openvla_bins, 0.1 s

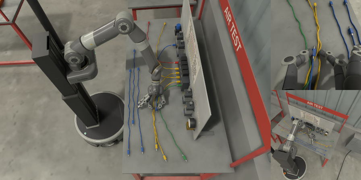R 146 123 1460, 2 94 33, -99 -2 11, 20, tips 0 -22 176, 30 121 161, 0 20 178, -30 124 157. Base. Camera 1368, -8 -49 -87

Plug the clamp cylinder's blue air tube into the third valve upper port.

128 129 130 128 128 128 31 128 129 129 128 128 128 128 127 128 128 128 128 128 128 128
